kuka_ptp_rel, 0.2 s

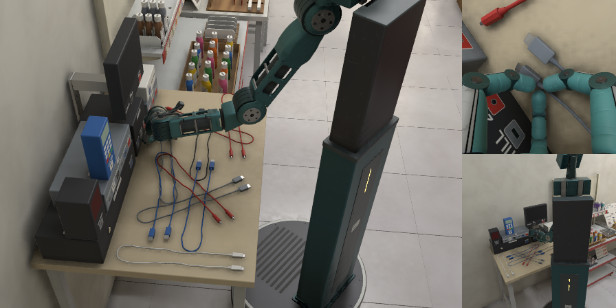R joints -51 24 62 -67 -84 -88, 488 234 4, 37 -26 -89, -74 50 -45, 12, tips 0 -14 136, 13 7 136, -12 7 137. Torso joints 715. Base. Camera -583 1110 1220, 47 -55 -69, -75 -66 1

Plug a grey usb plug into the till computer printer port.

GRIP(3.0)
SET_thumb({thumb_x 0.0, thumb_y 2.1, thumb_z 0.0})
SET_index({index_x -1.2, index_y -0.1, index_z -0.4})
SET_middle({middle_x 3.7, middle_y -2.5, middle_z -0.2})
